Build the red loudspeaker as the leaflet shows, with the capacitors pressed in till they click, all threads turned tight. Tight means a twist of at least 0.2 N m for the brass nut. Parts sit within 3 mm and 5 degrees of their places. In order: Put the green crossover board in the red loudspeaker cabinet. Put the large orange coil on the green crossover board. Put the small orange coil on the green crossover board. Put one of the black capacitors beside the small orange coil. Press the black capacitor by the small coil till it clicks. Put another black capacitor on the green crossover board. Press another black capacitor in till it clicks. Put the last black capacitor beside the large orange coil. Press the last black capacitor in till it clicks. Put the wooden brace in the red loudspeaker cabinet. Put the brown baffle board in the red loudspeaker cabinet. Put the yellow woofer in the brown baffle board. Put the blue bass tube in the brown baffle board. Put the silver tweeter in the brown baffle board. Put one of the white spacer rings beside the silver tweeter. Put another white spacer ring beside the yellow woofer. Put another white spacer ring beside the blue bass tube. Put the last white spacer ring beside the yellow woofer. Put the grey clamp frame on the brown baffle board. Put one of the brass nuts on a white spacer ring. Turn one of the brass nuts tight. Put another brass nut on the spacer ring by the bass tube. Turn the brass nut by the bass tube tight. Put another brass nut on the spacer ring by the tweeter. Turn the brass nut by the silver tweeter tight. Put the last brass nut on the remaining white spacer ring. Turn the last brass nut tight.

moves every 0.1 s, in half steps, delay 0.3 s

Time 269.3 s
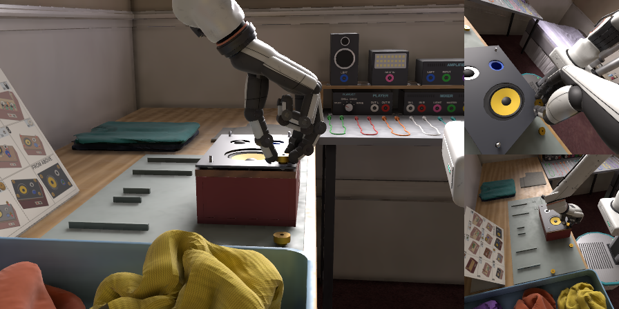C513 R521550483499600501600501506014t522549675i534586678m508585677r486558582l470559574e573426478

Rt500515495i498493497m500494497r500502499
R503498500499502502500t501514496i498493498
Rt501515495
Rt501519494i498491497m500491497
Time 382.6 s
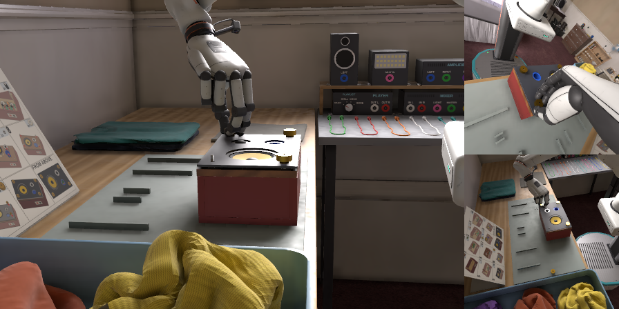C513 R500550544499600500552501415015t521548676i534586677m508584677r485561579l469560572e561450517

R504498501500496500500t500499500i500501500m500501500
R504496501500492500500t500499500
R502496501500488500500t500498500i500502500m500502500
R502496501500460500500i500502500m500502500
R500498500502420501500t500498500i500502500
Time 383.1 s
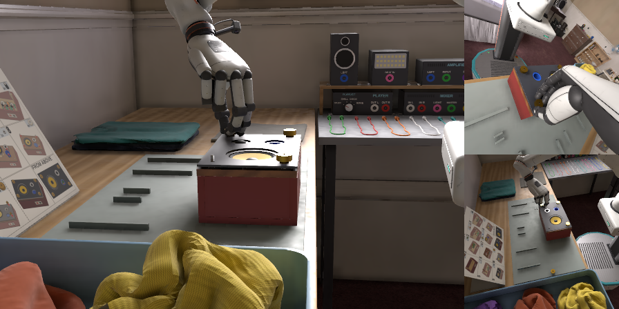C513 R500550544499600500554501416018t520547676i534587678m508585677r485561579l469560572e560450517

R500500497502400501500i500501500m500501499
R500500497501394498500m500500499
R500498497502394497500r501500501l500500501
R501496496504394498500t501499500m501501501r501500504l499499502
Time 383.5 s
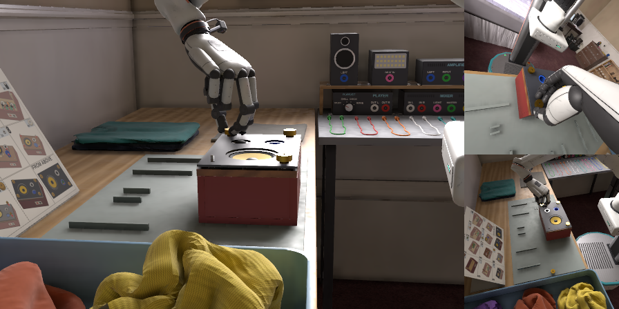C513 R500550544498600499589502454023t520545676i534589678m508588677r485561579l469560572e557451511

R502498497503394500500r500500504
R502498497503392500500r500500504l500499502
R502498497503392500500t500499500i500501500m500501500r499499503l502497504
R502496497503394500500r500496505l502497505
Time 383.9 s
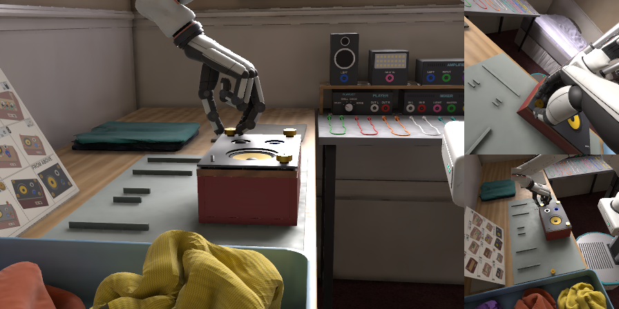C513 R500550544499600499595502532024t521544676i534589678m509589677r486561583l468559574e559441499

R504496498502396501500r500497505l501499503
R504496498502396501500r500499503l501500502
R504496498502398501500r500500503l501500502
R504498498500402503500r500500503l501500502
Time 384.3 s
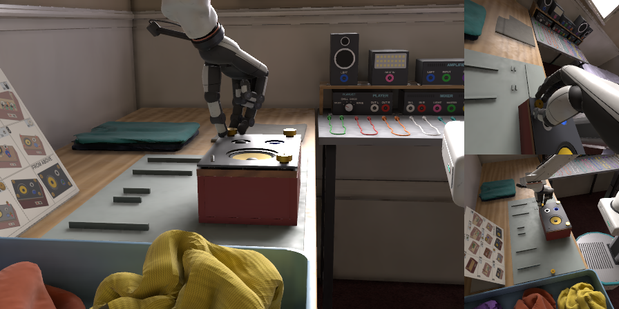C513 R500550543500600499550501586026t521543676i534590678m509590677r486559587l469556578e573426490

R504498498500404503500r500499504l500500502
R504498498500406503500l500500502
R504496498500418503500l500500503
R506496499499454504500
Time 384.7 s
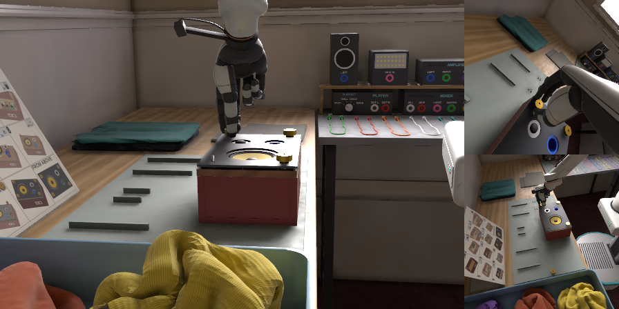C513 R500550543501600500477501597026t521543676i534590678m509590677r486558591l470556581e589418489

R503496500l501500502
hold
hold
R503500500500502500500t500503500i500498500m500497500
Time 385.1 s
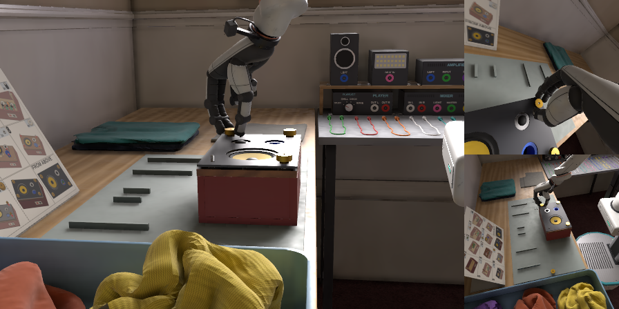C513 R500549543500600500435500576026t521543676i534590678m509590677r486557594l469556584e596415490

R503502500500504500500t500504500i500497500m500496500
R500502500500504500500i500497500m500496500
R500500500500506500500t500503500i500496500m500497500
R501498498500508500500t502512497i499495499m500495498r500500498l500500499
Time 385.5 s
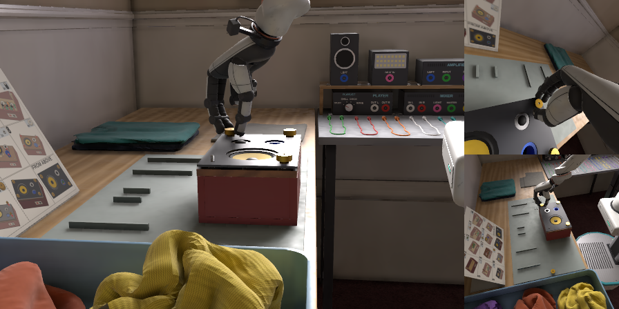C513 R500550543499600500436499577022t521545676i534589678m509588678r486557594l470556584e595415490

R501498498500518500500t503521493i498492497m500492496r500500496l501500496
R501500498500548500500t503521493i498491497m500491496r500500496
R500498500500578500500t503523492i498488496m499489496r500500496l501501496
R499498502500594500500t503525491i498486495m499488495r500500496l501501496
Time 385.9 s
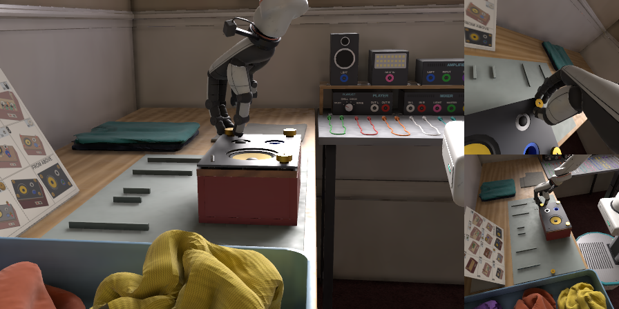C513 R500550543500600500442500582016t521548676i534587678m509585677r486557592l470556583e594416489

R499498502501602498500t503528490i498485495m499488495r500501496
R499498502500604497500i498487495r500501496l500501497
R499498502500604497500t503527490i497488496m500491496r500501496l500501497
R499498502498604499500t504524492i497490497m500492497r500501496l500501497
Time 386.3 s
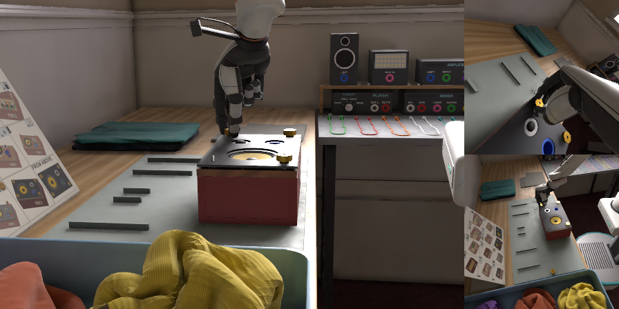C513 R500550543498600500505500600014t521548676i534585677m508583676r486557587l470557578e582421488

R500498503498606499500t503522493i498491497m500493497r499501496l500501497
R499498504498606499500t503520494r499501497
R499500504498606499500t503518494i499492497m500494497r499502498l500501498
R501498506497604500500t503516495i498493498m500494498l500501499
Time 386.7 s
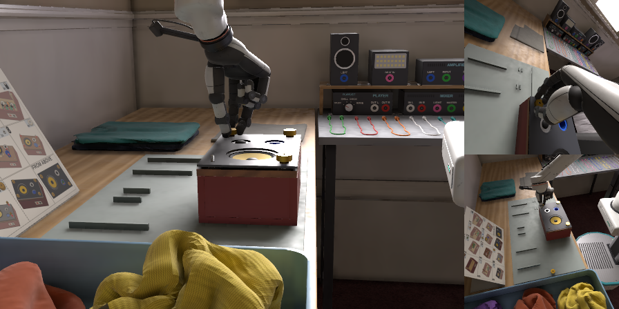C513 R500550543499600501575501566015t520548676i534586677m508583677r486558582l470558574e565433493

R504498505497606500500t503514496m500495498r500502499
R504498505497606500500
R504498505497606500500
R505498504499606502500t503514496i499493498
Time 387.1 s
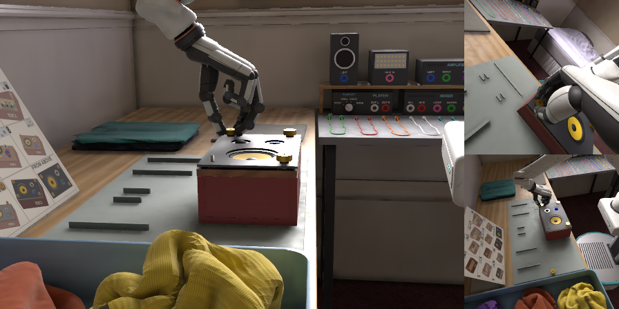C513 R499550543499600501600501502015t520549676i534586678m508584677r486560580l469559572e556448504

R505498504498602503500t503513496m500495498
R505498504498574503500i499494498
R503498502498532503500m500496498
hold
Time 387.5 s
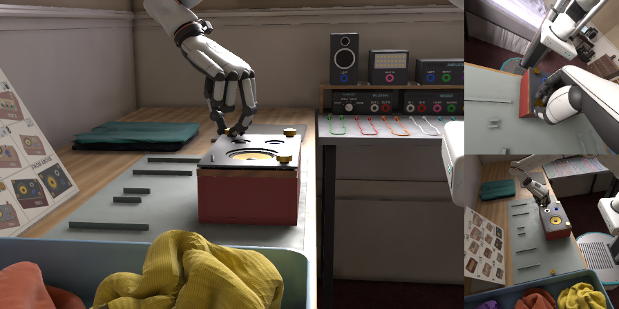C513 R500550544500600501564501423015t520548676i534586678m508584677r486561580l469560572e558452516

Rt505514496i498493498m500494498
Rt504513496
R503496500t502506498i499497499m500497499
R504496501500498500500t500499500i501500500m500501500
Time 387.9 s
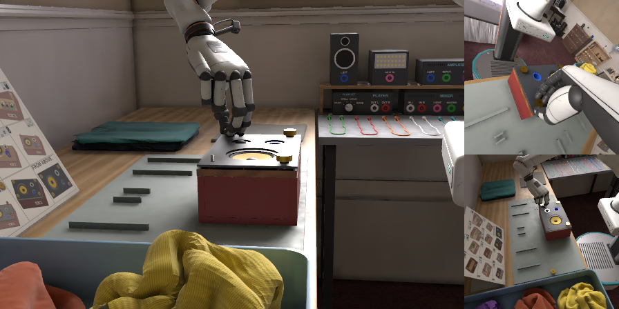C513 R500550544499600500553501415015t519549676i534586678m508585677r486561580l469560572e560450517

R503496500500492500500t500499500i500501500
R502494501500488500500t500499500i500502500m500502500
R502496501500460500500t500498500i500503500m500502500
R501498498502420501500t500498500m500502500
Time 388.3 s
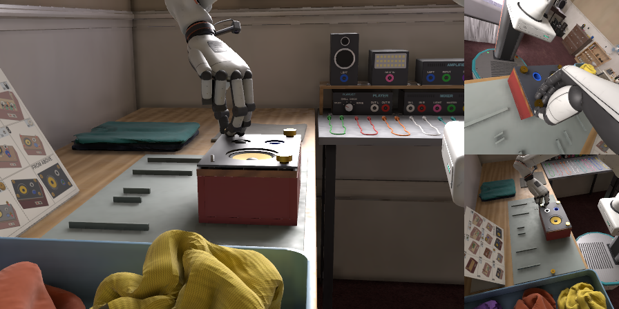C513 R500550544499600500555501417018t519547676i534587678m508586678r486561580l469560572e560450517

R498500496502400501500i500501500m500501499
R500500497501396498500
R501500496502394497500t501499500r500499502l500499502
R501498496504394498500t501498500i500501500r500499505l501498505
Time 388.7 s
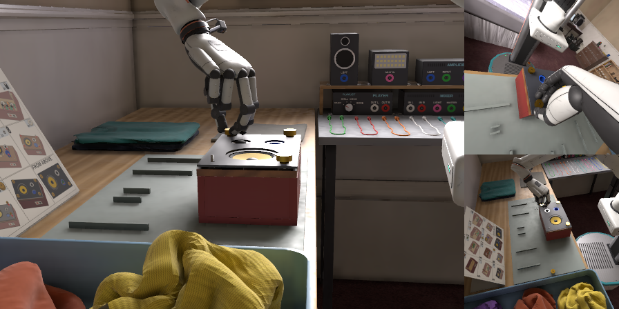C513 R500550544498600500584502446023t519545676i534589678m508589678r486561580l469560572e557451511

R502496497503394500500t502498500m501501500r500498505l500498504
R502496497503394500500m501501500r500498509l501498507
R502496497503394500500m500501501l500500505
R502498497503394500500r500499506l500501504
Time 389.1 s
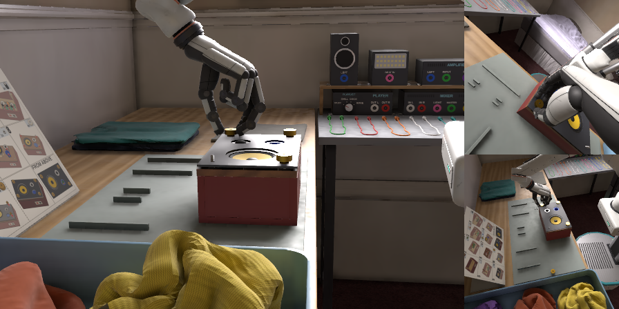C513 R499550544498600499597502522025t520543676i534590678m508589677r486559583l469558575e560441499

R505498496503392500500r500500503l500500502
R505496496502394501500r500500503
R504496498502396501500t500500501l501499501
R504498498502400501500l501499501
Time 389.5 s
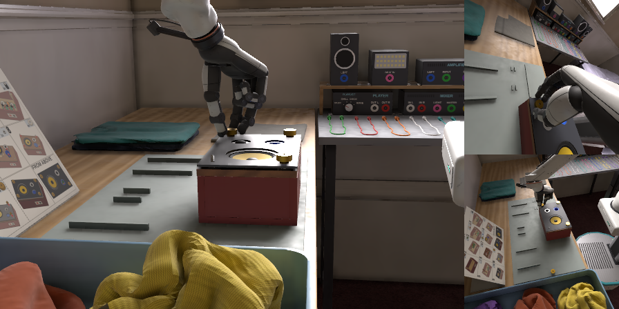C513 R500550543500600499551501586026t521543676i534590678m509591678r486557591l469558581e573426490

R504498498500406503500l501499501
R506498499499408502500l501499502
R506496499500420503500
R503496500499456504500
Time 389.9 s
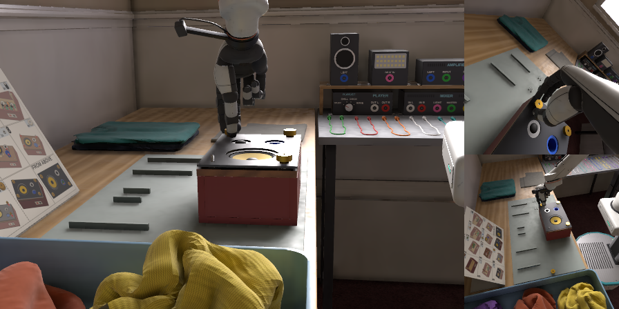C513 R500550543501600500476500597027t521542677i534590678m508591678r486557594l469556583e589417488

hold
R501498498499498502500
hold
hold
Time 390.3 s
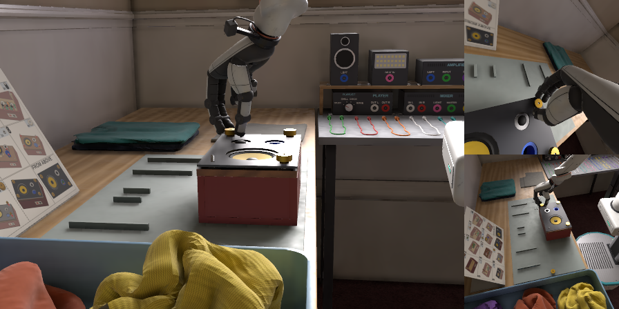C513 R500549543500600500435500576027t521542677i534590678m508591678r486557594l470555584e595415490

R500502500500502500500t500505500i499497500m500496500
R501504498500504500500t500506500i499496500m500495500
R501502498499506502500t500506500i500496500m500495500
R503500500499506502500t500501500i500495500m500495500
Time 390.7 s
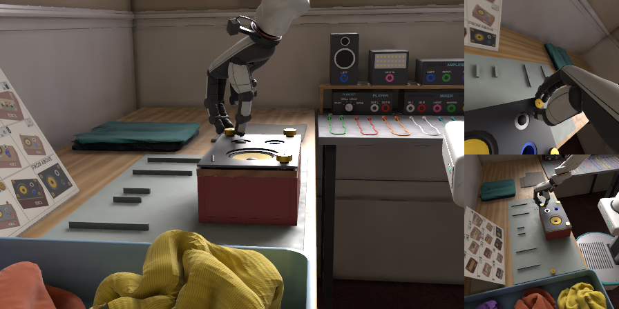C513 R500549543500600500435500576026t521543677i534590678m508591678r486557594l470555584e595415490

R502500501500506500500t501510497i499496499m500496498r500500499l500500499
R501500498501514498500t503527490i498488496m500489494r500500496l500501497
R501500498501544498500t505541483i497482493m499483491l501500496
R500498500502574501500t505535486i497483494m499485493r500500496l501501496
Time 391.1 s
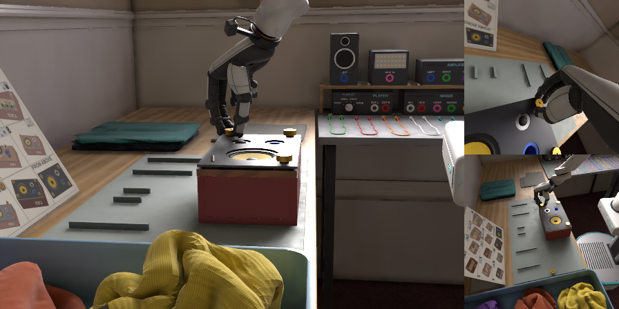C513 R500550543499600499439500579017t521547677i534586678m508585678r486557594l470555584e595416490

R500498500502574501500t506535486m499484493r500500496l501501496
R500498500501558498500t507534486m500485493r500500496
R502498501500550497500t508533487r500501496l500501497
R502498501498546499500t508531488i497485495m500486494r500501496l500501497
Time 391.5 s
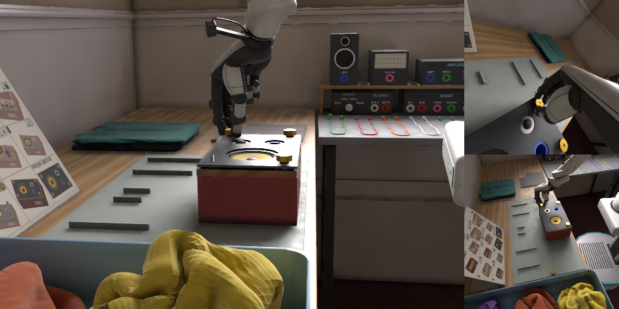C513 R500550543499600500472500596013t519550676i534585678m508584677r486557589l470556580e588418488

R502498501498546499500t508530489r499501496l500501497
R502498501500548500500t508529489i497486495m500487494r499501496l500501497
R502498501500548500500t508528490i497487495m500487495r499501497l500501497
R502498501498546499500t508527491m499488495r500502497
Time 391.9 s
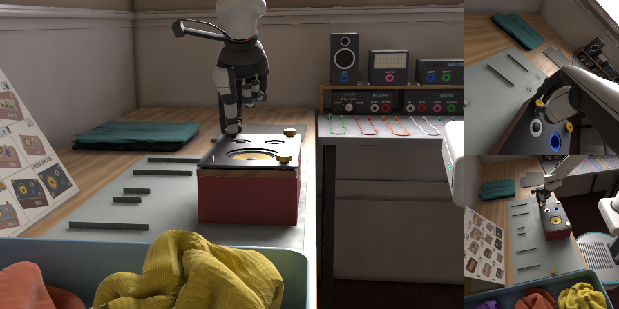C513 R500550543499600500509500600014t519550676i535585678m508585677r486558584l470558576e580422488

R500498500498548499500t508526491i496488496
R502498501498546499500r500502499
R503498500498536499500t510525492
R503498500500524500500t511525492i497488496m500488495
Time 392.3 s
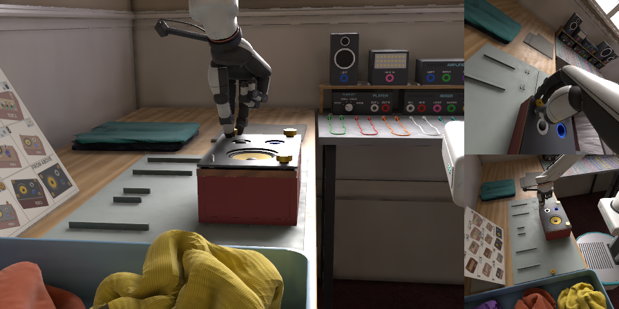C513 R500550543499600500543501590014t517550676i535585678m509585678r486559580l469559573e572427490

R500498500500516500500t511524492
R499498502500514500500m500492497
R498498503500514500500t510522492m500495497
R498498503500516500500t510521493m500495498
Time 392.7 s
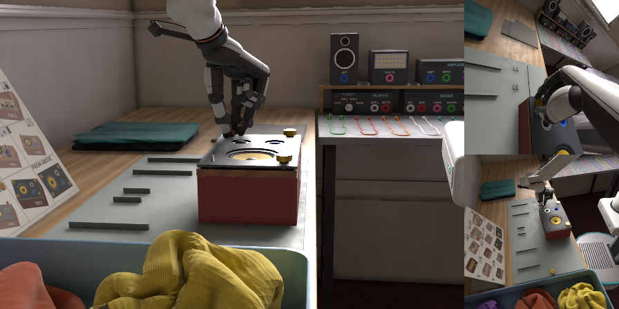C513 R500550543499600500565500576013t518550676i534587678m508582676r486561580l469559572e568431492

R499498504499528502500
R499498504499538502500t512521493
R499498504500534500500
R499498504500522500500
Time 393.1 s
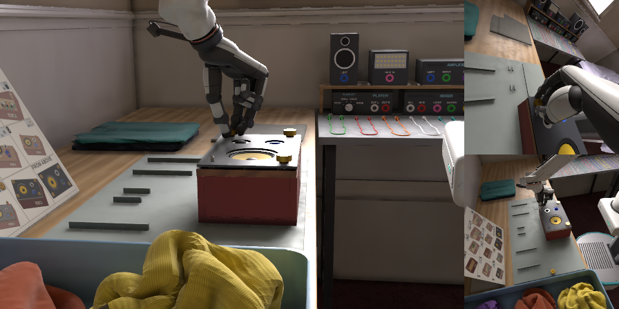C513 R500550543500600500573500568013t517550676i534587678m508582676r486561580l469559572e565434493

R499498504499516502500
R499498504499516502500t515520494i497488496m500495498
R503498500500496500500
hold
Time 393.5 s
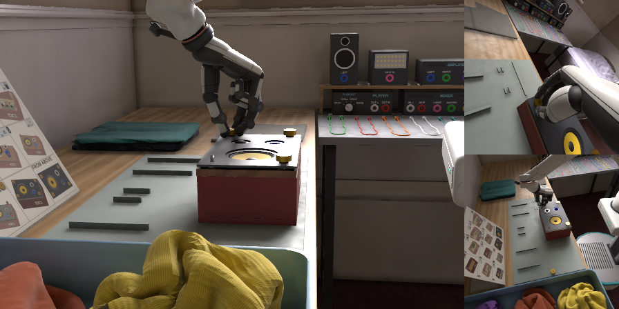C513 R500550543500600500586500550012t516551676i534587678m508582677r486561580l469559572e561438496

Rt516520493i497487495m500496498
hold
hold
Rt509513496i498490497m500499499
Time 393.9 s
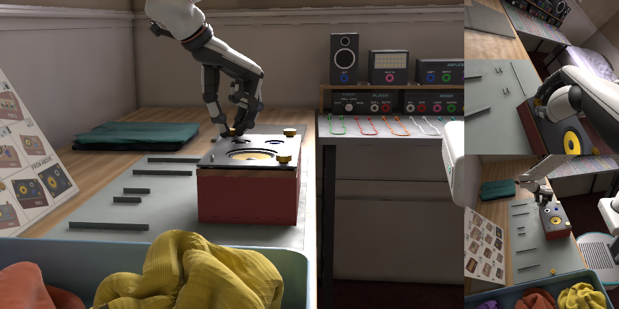C513 R500550542500600500586500551012t518551676i534588678m508580676r486561580l469559572e562437495

R502496504t502503500i499497500m500499500
Rt500499500i500501500m500501500
R500494503t500499500i500501500m500502500
Rt501499500i500502500m500503500
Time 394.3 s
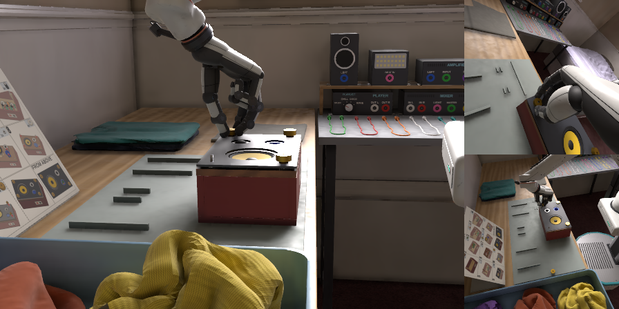C513 R500550542500600500586500551013t518550676i534589678m508581676r486561580l469559572e562437495

R500492503t501498500i500502500m500503500
R502478501t502493500i500506500m500507501r500499502l500499502
R503464500t503492500i500504500m501509501r500498506l501496504
R503474500t503494500i500501500r500498505l501497507
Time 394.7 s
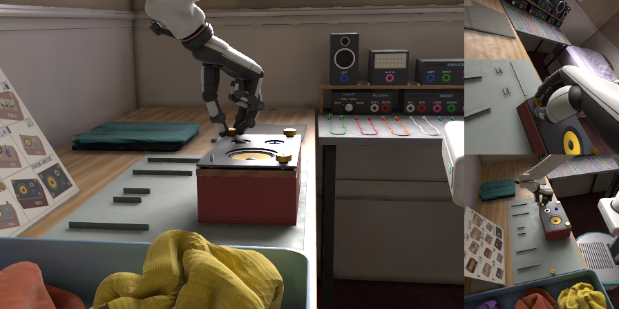C513 R500550543500600500586500551019t518547676i534591679m508584676r486561580l469559572e562437495

Rt502498500i499497500m501503501r500498509l500499504
Rl500500503
Rr500499507l501500502
Rr500500503l501500502
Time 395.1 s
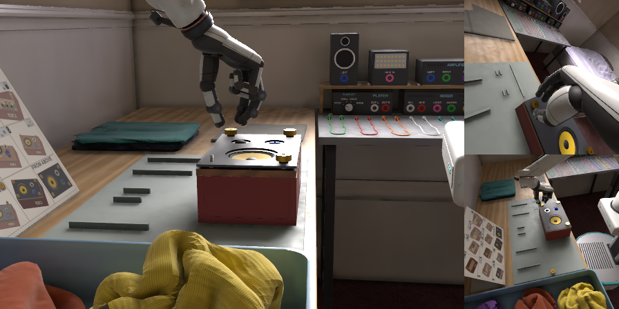C513 R500545543500600500586500551031t521540676i534594678m509592677r486558587l469556578e564435495

Rr500500502l501500502
Rl500500503
R504498498
Rl500500503
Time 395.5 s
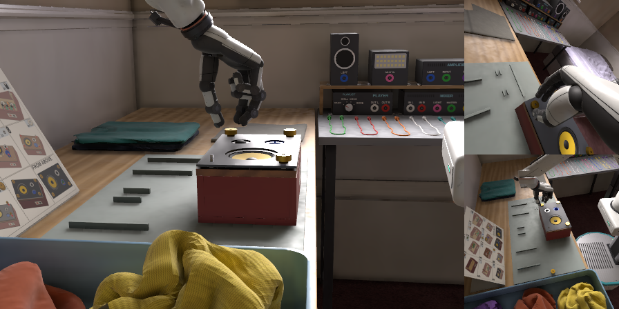C513 R500545543500600500586500551030t521540676i533592678m509592678r486557593l470556581e563435495

R501498498
hold
hold
R497486478500488500500
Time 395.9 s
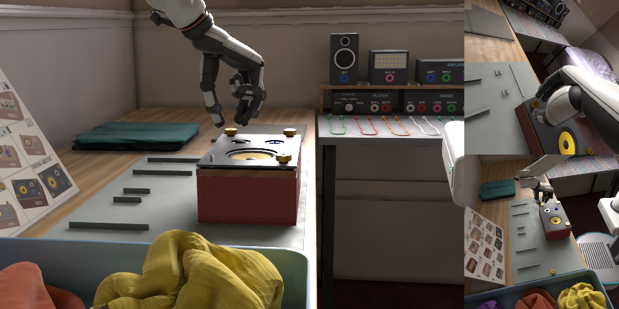C513 R500545542500600500586500551030t521540676i533592678m509592678r486557593l470556584e564435495

R491476451500474500500
R485476419500458500500
R481488399500446500500
R478494389500442500500
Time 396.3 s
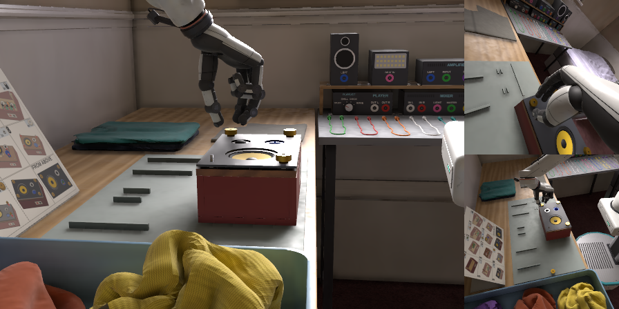C513 R498542535500600500578500562030t521540676i533592678m509592678r486557593l470556585e566433491

R478498389500442500500
R478500392499442502500
R477502386499440502500
R479504387499440502500
